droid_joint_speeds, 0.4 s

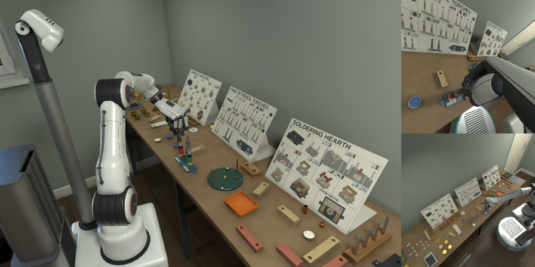R joints -70 26 83 -66 99 84, 383 503 167, 1 2 -100, 82 -58 0, 9, tips 20 49 177, 34 82 178, 9 78 178, -14 61 80, -31 59 73. Torso joints 457. Base. Camera 153 -734 827, 24 85 -48, 95 -30 -7

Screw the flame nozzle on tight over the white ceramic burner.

[0.13, 0.61, -0.97, -0.38, 1.52, 0.14, 1.00, 0.000, 0.000, 0.000, 0.000, 0.000, 0.000, 0.000, 0.000, 0.000, 0.000, 0.000, 0.000, 0.000, 0.000, 0.000, 0.000, 0.000, 0.000, 0.000]
